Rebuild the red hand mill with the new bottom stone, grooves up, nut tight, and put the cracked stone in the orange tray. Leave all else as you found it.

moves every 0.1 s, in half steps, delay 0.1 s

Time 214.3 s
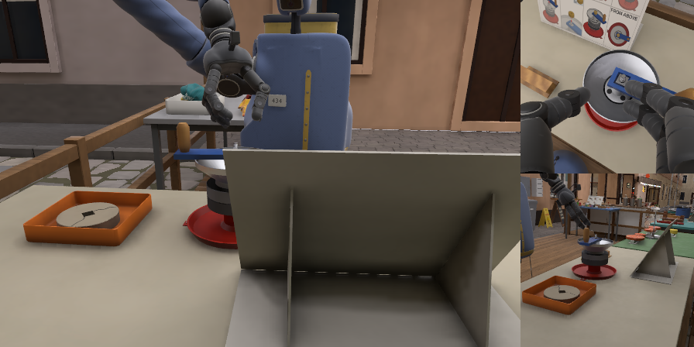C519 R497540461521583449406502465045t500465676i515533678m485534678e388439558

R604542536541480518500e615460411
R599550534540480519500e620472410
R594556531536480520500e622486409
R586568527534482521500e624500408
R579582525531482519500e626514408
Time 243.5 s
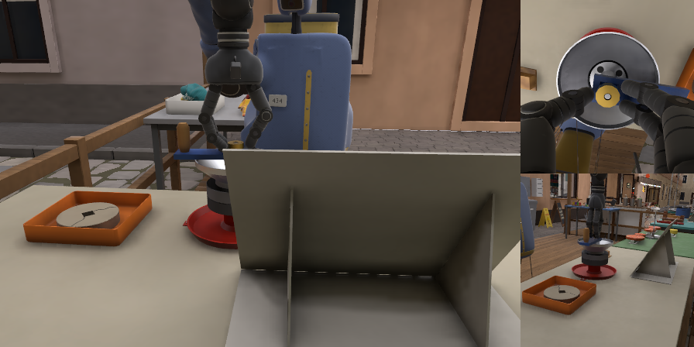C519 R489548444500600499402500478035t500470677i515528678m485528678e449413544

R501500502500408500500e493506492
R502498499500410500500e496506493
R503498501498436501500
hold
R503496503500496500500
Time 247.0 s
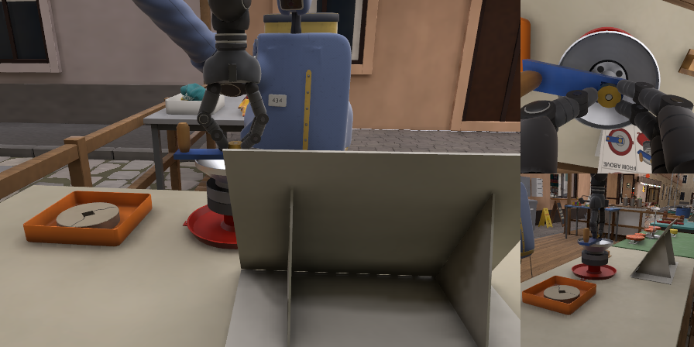C519 R489549443501600500599499490023t500476676i515522678m485522677e413449523

R503498503502596499500
R505498503500596500500e493520490
R504498501500592500500e505494503
R504498501502588499500e507492502
R504496501500586500500
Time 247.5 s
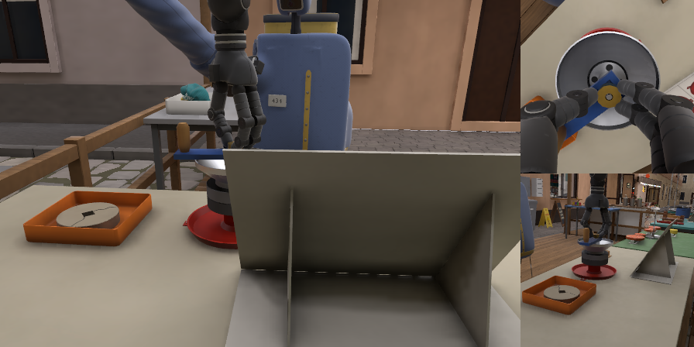C519 R489549444501600500561500421023t500476676i515522678m485522677e412450523

R502498499500590500500
R502498499500582500500e493520490
R502498499500548500500
R502498499500516500500
hold
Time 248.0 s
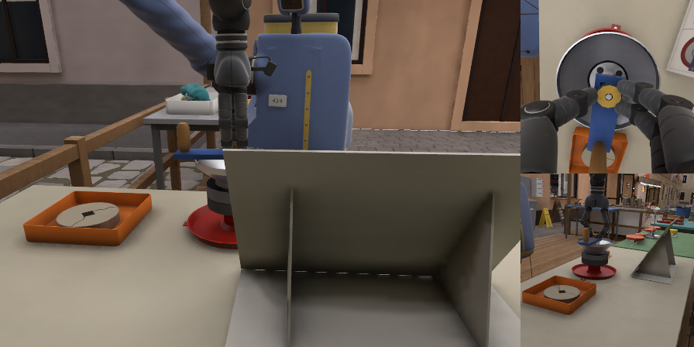C519 R489549444501600500501500400023t500476676i515522678m485521677e410453521

hold
R502496499500496500500t500510497i500494498m500496499e507492502
R502494499500492500500t500503499i500498499m500499499e511480509
R502494499498474501500t500499500i500501500m500501500e511480507
R502494499498452501500t500498500i500502500m500502500
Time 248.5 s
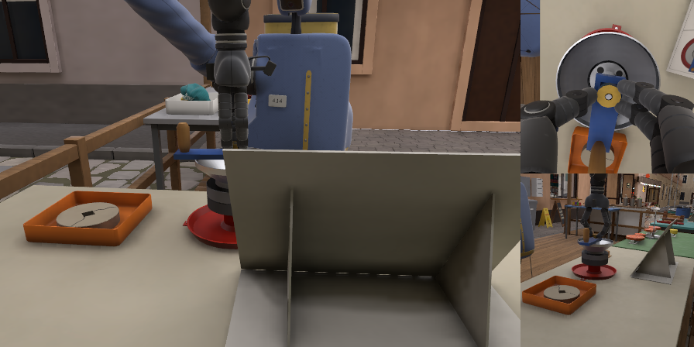C519 R489549444501600500506500400025t500475676i515523678m485522677e411451522

R502494499498428501500t500497500i500503500m500504500
R503496501500412500500i500503500
R503496503500408500500m500502500e513482507
R503496501498406501500i500502500m500501501
R503496501498406501500t500499500i500502500m500502501e516480510
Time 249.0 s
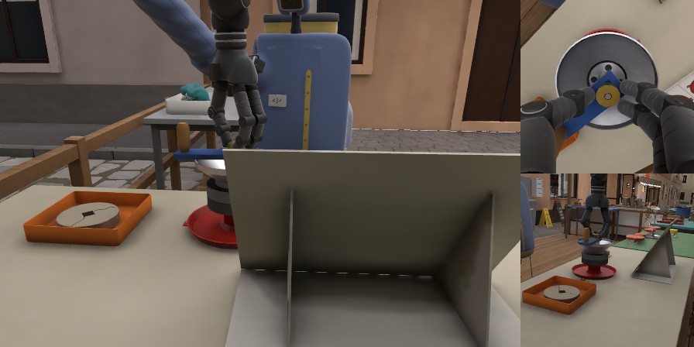C519 R489548443501600500573500431032t500472677i515526678m485525677e414446524

R503498503498406501500m500502501
R503498501498406501500t500499500e516478510
R503498501500406500500m500502500
R504496501500406500500
R503498501498404501500m500501500e520476510
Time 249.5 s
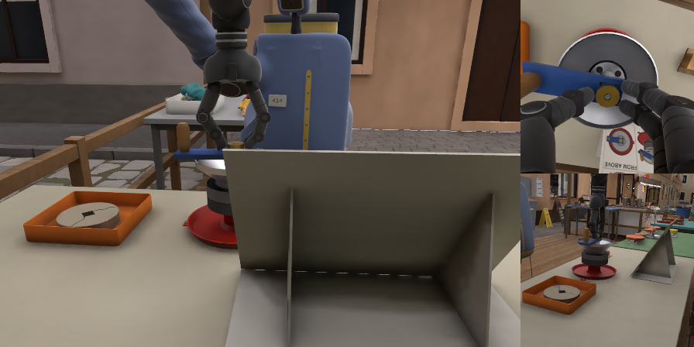C519 R489548443501600501599499515035t500470677i515528678m485528678e418440527

R501498502498402501500
R503496503498402501500
R503498503498402501500e523476514
R503498501498402501500
R503498501498402501500e525476513
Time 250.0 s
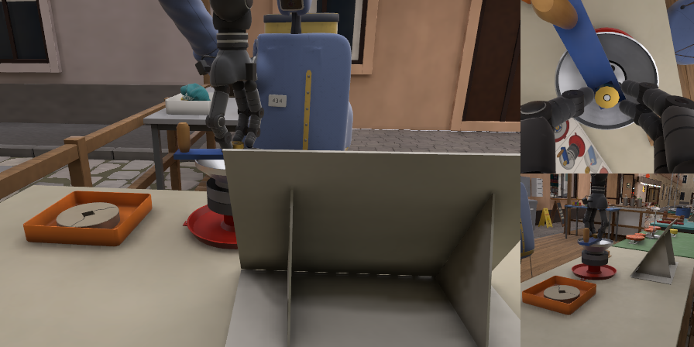C519 R489548444499600501537500593035t500470677i515528678m485528678e426431532

R503498501500402500500
R503498501500400500500e525476513
R503498501497402499500
R501498504497428499500
R501498504500468500500
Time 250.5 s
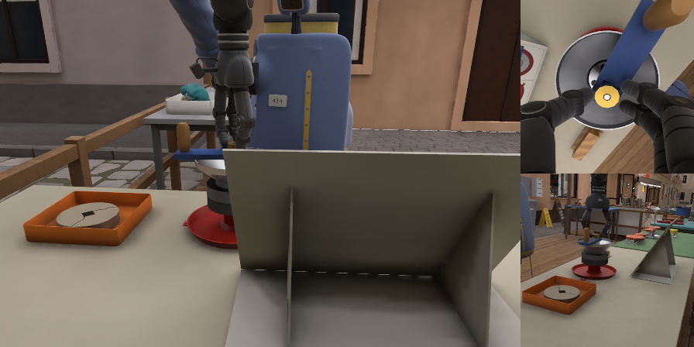C519 R489549443500600500456500590035t500470677i515528678m485528678e432425536

R503498501
hold
Rt500501500
R503496501498502501500t500509500i500491500m500491500
R503496501498504501500t500503499i500498500m500498500
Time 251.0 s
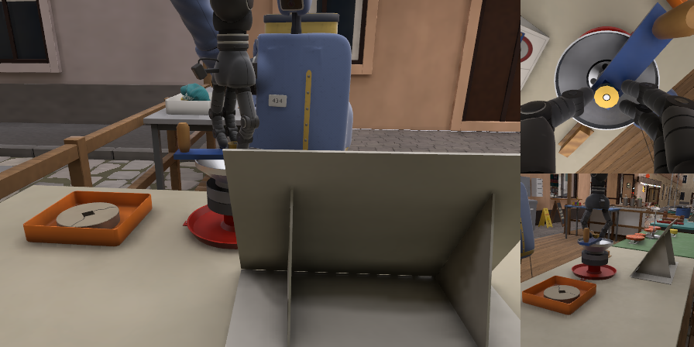C519 R489549443499600500450500587032t500472677i515526678m485527678e433424536

R503498501500504500500t500511496i500492498m500493498e491512490
R501498504500506500500t500520491i500488495m500488495e490514488
R501498504500518500500t500526488i500482493m500483493e491512490
R501496504500538500500i500484494
R501494504500564500500t500527489i500483494m500484495
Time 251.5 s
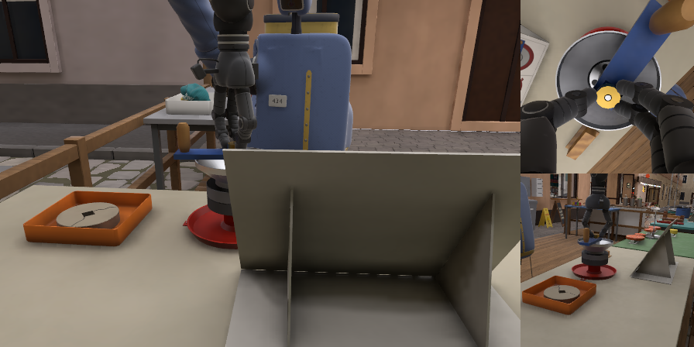C519 R489549443499600500460500592022t500476675i515521676m485520676e431426535

R501496504502586499500
R501496504502596499500e477528480
R502496506502598499500t500526489m500483494
R502496506501598502500
R504496505503600501500e481530481
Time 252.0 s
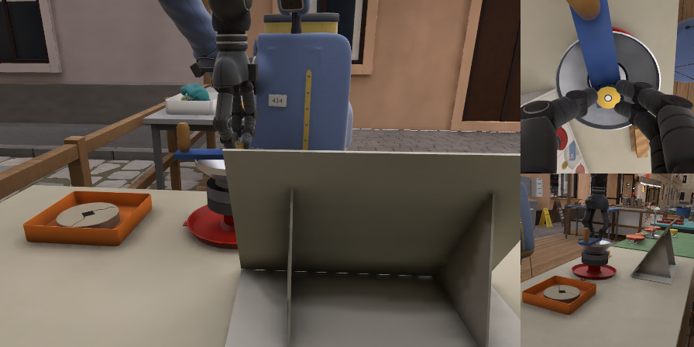C519 R489549443500600500541500591021t500476675i515520676m485521676e424432531

R504496505502600499500
R503496503502598499500
R503496503502598499500e482530483
R505496503501600502500
R505496503501600502500e484528484
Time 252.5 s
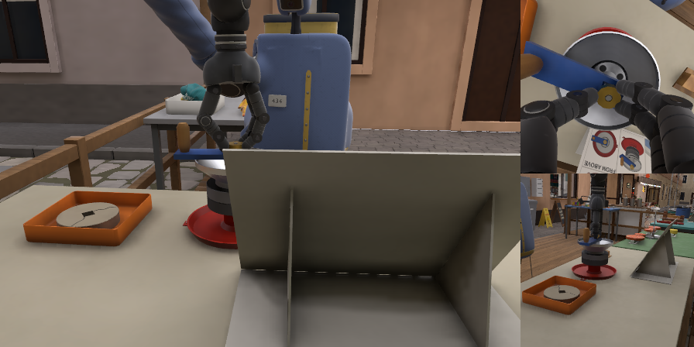C519 R489549443500600500598499520021t500477675i515521677m485521677e418440528

R503496501502598499500
R503496501502596499500e483528485
R504496501502594499500
R504496501500594500500e488524487
R502496499500594500500
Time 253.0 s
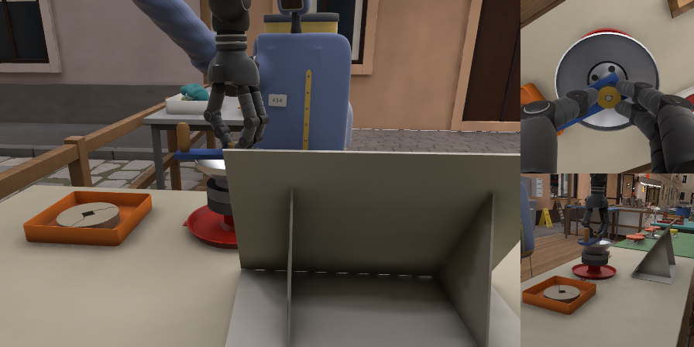C519 R489549444501600500575500434021t500477675i515521677m485521677e413447524

R502496499500576500500
R502496499500538500500
hold
R502496499500502500500
hold
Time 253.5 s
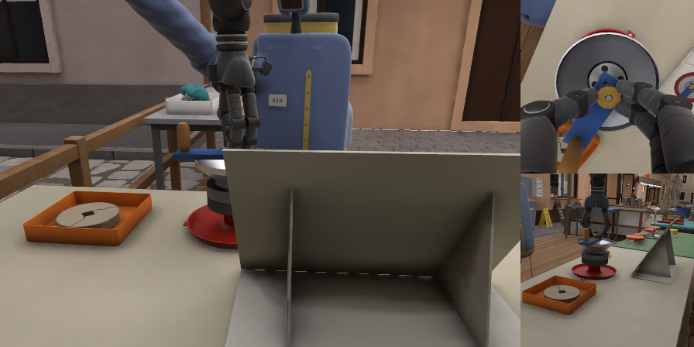C519 R489549444501600500540499408021t500477675i515521677m485521677e411451522

hold
R502496499500516500500e511484507
R502496499500532500500e515472514
R502496499500536500500e514474512
R499496498500534500500t500525489m500481492e514476512
R499496498500532500500e514476512
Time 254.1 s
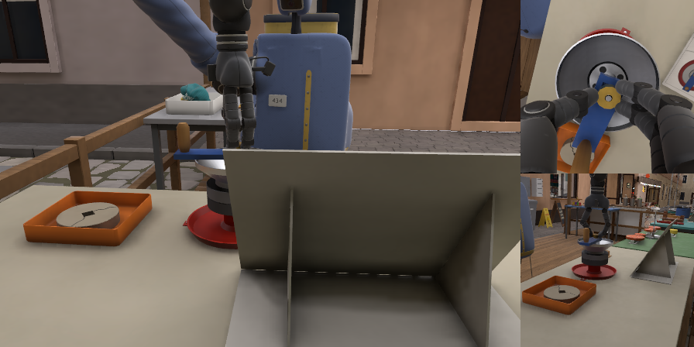C519 R489549444501600500523500403021t500477675i515520677m485522677e414446525

R500496500500530500500e514478512
R500496500500520500500
hold
hold
Rt500519493i500488496m500485495
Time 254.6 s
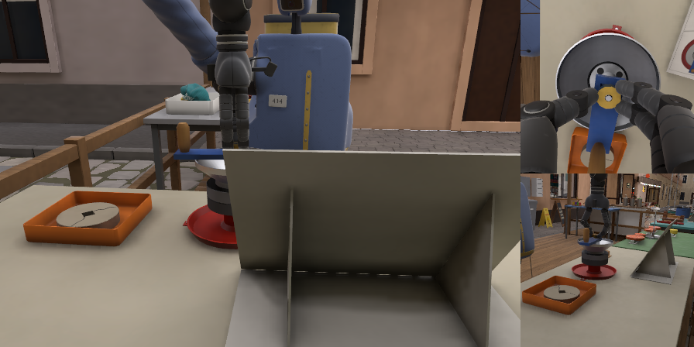C519 R489549444501600500504500400021t500477675i515520677m485522677e417441527

Rt500506498i500496499m500495499
Rt500499500i500501500m500501500
R500492500t500498500i500502500m500502500
R500480500t500498500i500503500m500503500
R503466501496502501500t500497500i500503500m500504500
R502446508485502500500t500487500i500514500m500513500e482476535
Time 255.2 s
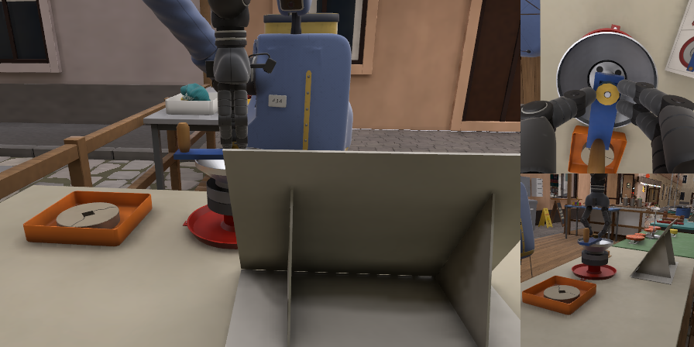C519 R489545443501600499502499400029t500473676i515524677m485525677e417440529

R502430514470500499500t500479501i500522501m500520501e458472559
R500422521455500497500t500479501i500523501m500522501e429478581
R499428523444500497500e417488589
R501436523444500495500t500494500i500508500e423494583
R505444522453500496500
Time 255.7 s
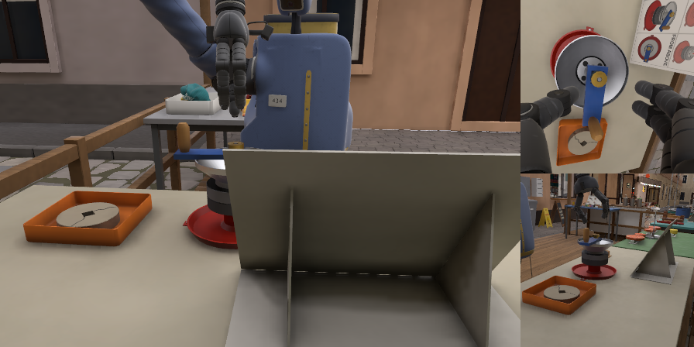C519 R488526447503591458502458409077t500449677i515549678m485549678e401433550

R505456515468500498500
R503466510480500498500
R502482506491500499500
hold
hold
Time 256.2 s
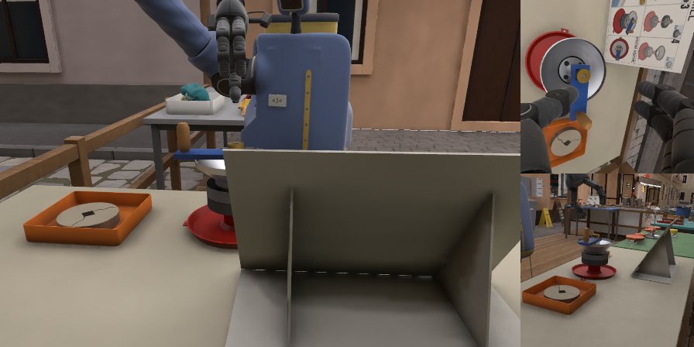C519 R488519449504582443501443418079t500449677i515550678m485550678e395433557

hold
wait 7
R503496503498500501500
hold
hold
R503498501
